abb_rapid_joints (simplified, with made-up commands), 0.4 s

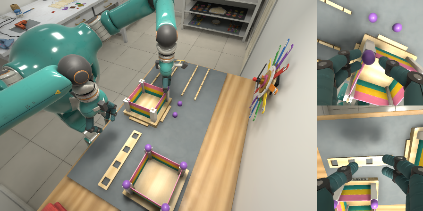R joints 134 71 -77 112 114 -95 -22, 447 -143 173, 0 0 -100, -8 100 0, 39, tips 0 -29 146, 12 28 147, -12 28 146. L joints 141 66 -97 98 -67 84 -6, 524 154 133, 0 -1 -100, 43 -90 1, 28, tips 0 23 146, 12 -23 147, -12 -22 147. Torso joints 344. Camera 774 -295 651, -34 51 -79, 85 52 -3
T_ROB_R: MoveAbsJ [134.5,70.8,-76.6,112.5,113.9,-95.4,-21.8], v10, fine, tool0;
T_ROB_R: g_MoveTo 39.5;
T_ROB_R: Set_thumb [0.0,-28.7,145.6];
T_ROB_R: Set_index [11.5,28.1,146.7];
T_ROB_R: Set_middle [-11.5,27.6,146.4];
T_ROB_L: MoveAbsJ [140.8,66.3,-96.8,98.5,-66.5,84.4,-6.4], v10, fine, tool0;
T_ROB_L: g_MoveTo 28.2;
T_ROB_L: Set_thumb [0.0,23.0,145.8];
T_ROB_L: Set_index [11.5,-22.5,147.1];
T_ROB_L: Set_middle [-11.5,-22.1,146.7];
Set_torso [343.8];

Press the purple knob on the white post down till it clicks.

T_ROB_R: g_MoveTo 39.3;
T_ROB_R: Set_thumb [0.0,-28.5,145.5];
T_ROB_R: Set_index [11.5,28.2,146.6];
T_ROB_R: Set_middle [-11.5,27.7,146.4];
T_ROB_L: MoveAbsJ [140.2,66.4,-96.9,98.7,-67.0,83.9,-6.2], v10, fine, tool0;
T_ROB_L: g_MoveTo 17.8;
T_ROB_L: Set_thumb [0.0,17.0,145.8];
T_ROB_L: Set_index [11.5,-16.5,147.0];
T_ROB_L: Set_middle [-11.5,-17.1,146.7];
